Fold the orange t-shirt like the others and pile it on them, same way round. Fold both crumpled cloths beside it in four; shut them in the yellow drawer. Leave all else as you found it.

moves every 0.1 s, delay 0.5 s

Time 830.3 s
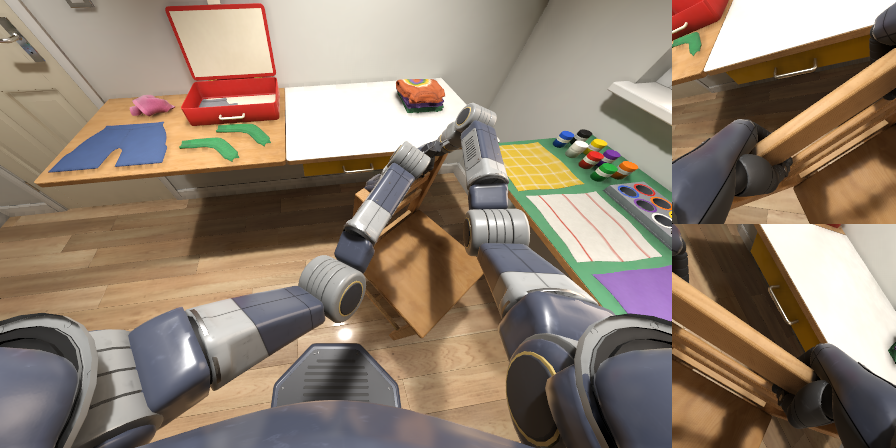C555 R570633394513598487440519578000t517551618i523557626m504547623r488552620l472564609e572591307 L536635365526596491556477421000t515444620i521438624m504441622r487442621l472432609e496597283 E500554

R501526483 L500521489
R501528482 L501522488r500499500l501502500
R502530481 L501523488
R502531481 L502524488
R503533480 L502525488r500502500
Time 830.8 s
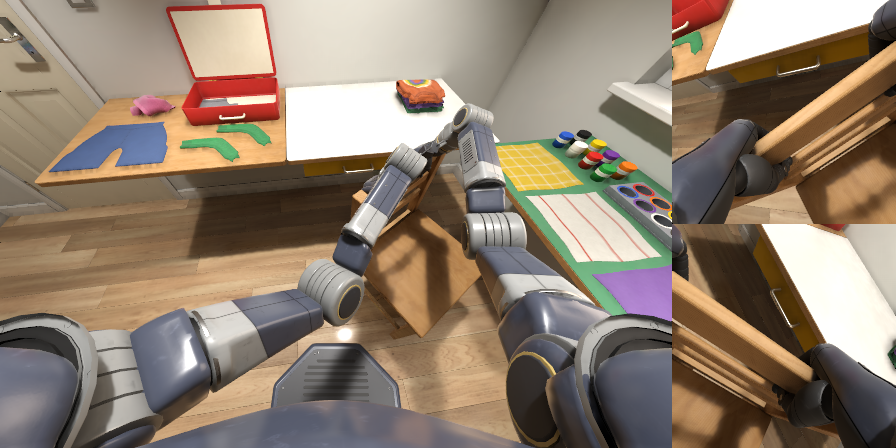C555 R568633394514598488440518578000t516552618i523557626m503546622r488551620l471564609e572593307 L534635365526596491556477420000t515443619i520437625m504440622r488443620l472432609e495599282 E500554

Lr500502499l500502499
hold
Lr500499500
Lr500500501
R502494500499500500500 L501496500500500500500r500501500
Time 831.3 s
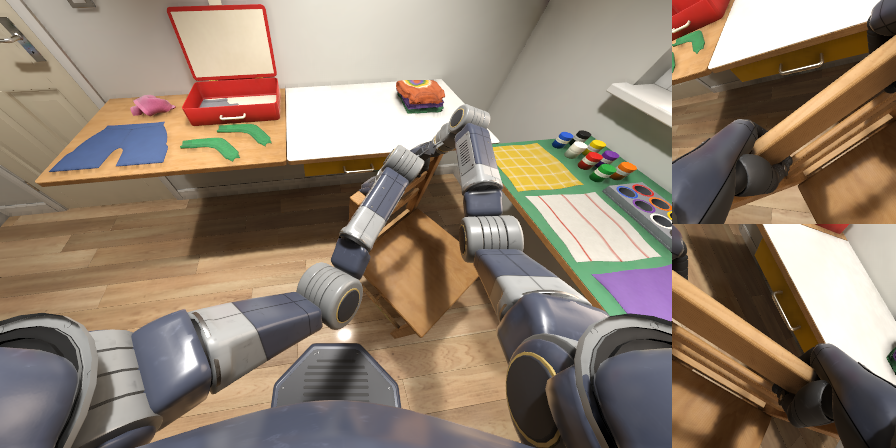C555 R566632393516598489440518578000t516552618i523556626m503546622r488551620l471564609e572594307 L532636364525596490556477420000t515443619i520437625m504440622r488442621l472433610e495601282 E500554

Lr500501500
R501496499 Lr500498500
L498497495i500518493
Lr500499500
R499496495 L498498497r500503499
